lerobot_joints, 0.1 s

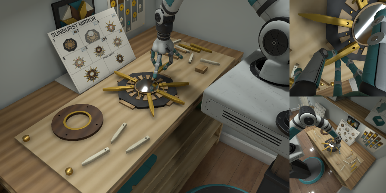R joints 14 49 98 0 32 -21, 588 -134 82, 0 0 -100, 99 11 0, 19, tips 0 -15 148, 113 -36 129, 10 16 148, -11 16 148, -113 -37 129. Torso joints 788. Base. Camera -91 704 743, 54 -57 -62, -72 -69 1
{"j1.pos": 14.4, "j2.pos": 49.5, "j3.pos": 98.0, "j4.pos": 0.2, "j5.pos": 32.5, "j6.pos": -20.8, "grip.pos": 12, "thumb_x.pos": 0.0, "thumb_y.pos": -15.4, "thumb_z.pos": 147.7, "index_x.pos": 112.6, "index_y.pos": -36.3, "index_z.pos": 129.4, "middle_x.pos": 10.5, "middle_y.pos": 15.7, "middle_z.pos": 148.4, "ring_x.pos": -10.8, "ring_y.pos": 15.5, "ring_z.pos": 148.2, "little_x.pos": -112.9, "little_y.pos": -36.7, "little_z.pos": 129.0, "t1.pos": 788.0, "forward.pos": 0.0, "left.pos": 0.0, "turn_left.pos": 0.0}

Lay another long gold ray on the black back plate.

{"j1.pos": 14.5, "j2.pos": 51.0, "j3.pos": 98.2, "j4.pos": 0.0, "j5.pos": 29.7, "j6.pos": -21.2, "grip.pos": 3, "thumb_x.pos": 0.0, "thumb_y.pos": -12.4, "thumb_z.pos": 146.4, "index_x.pos": 112.7, "index_y.pos": -37.1, "index_z.pos": 129.0, "middle_x.pos": 9.8, "middle_y.pos": 13.5, "middle_z.pos": 147.6, "ring_x.pos": -10.0, "ring_y.pos": 13.3, "ring_z.pos": 147.4, "little_x.pos": -113.1, "little_y.pos": -36.7, "little_z.pos": 129.3, "t1.pos": 787.9, "forward.pos": 0.0, "left.pos": 0.0, "turn_left.pos": 0.0}
